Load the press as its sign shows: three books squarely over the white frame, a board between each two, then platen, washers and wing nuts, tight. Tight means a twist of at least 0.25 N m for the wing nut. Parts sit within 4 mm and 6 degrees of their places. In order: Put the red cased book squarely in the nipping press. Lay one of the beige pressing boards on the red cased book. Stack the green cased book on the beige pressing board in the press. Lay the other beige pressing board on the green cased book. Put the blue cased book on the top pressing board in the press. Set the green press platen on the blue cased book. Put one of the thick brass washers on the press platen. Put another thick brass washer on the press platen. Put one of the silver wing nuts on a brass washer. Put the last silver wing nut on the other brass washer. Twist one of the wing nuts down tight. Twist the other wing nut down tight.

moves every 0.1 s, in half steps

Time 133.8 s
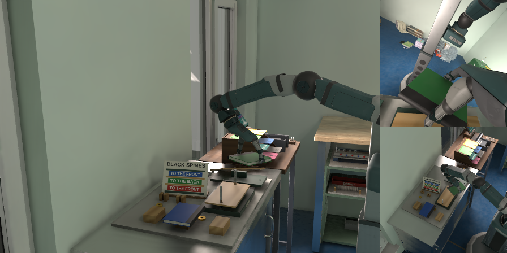C513 R558619624514599510569497428096t514489623i521604625m504604625e600543588

R500562500
R499536498
R501516497
R500502500
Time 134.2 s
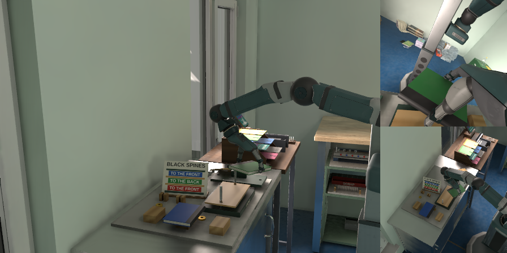C513 R558626623514599510570497428096t514489623i521604625m504604625e599548589

R500498500
hold
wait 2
R503498497500502496500
R506496495501506493500
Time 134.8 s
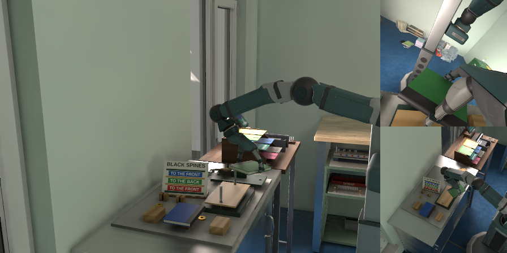C513 R558625623514598510569497428096t514489623i521604625m504604625e599549589

R509496491504510489500
R513496490505512487500
R511496490503510488500
R507496492502508490500
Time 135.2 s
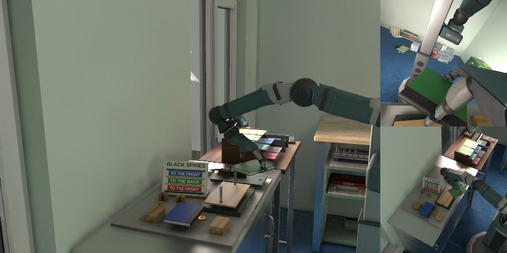C513 R561625621523597511564493423096t514489623i521604625m504604625e598549589

R503498497502504495500t501536504m502484501
hold
hold
hold
R502498499
